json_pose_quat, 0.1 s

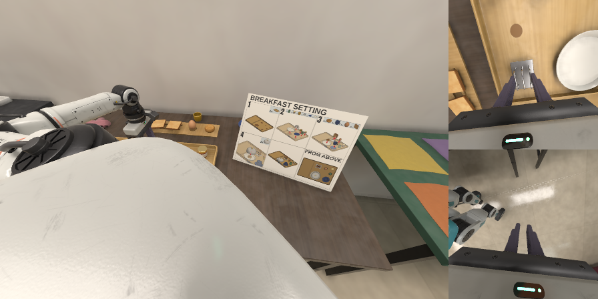R 289 -391 1009, 0 0 -100, 44 -90 0, 18. L 127 645 875, 0 -1 -100, -67 -74 0, 43. Base. Head 54 46. Camera 117 66 1368, 41 57 -72, 81 -58 0
{"right": {"position": [0.289, -0.391, 1.009], "rotation": [0.002, 0.974, 0.228, -0.002], "gripper": 0.018}, "left": {"position": [0.127, 0.645, 0.875], "rotation": [0.003, 0.934, -0.358, 0.000], "gripper": 0.043}, "base": [0.000, 0.000, 0.000], "head": [0.950, 0.801]}

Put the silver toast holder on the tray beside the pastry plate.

{"left": {"position": [0.127, 0.645, 0.874], "gripper": 0.038}}
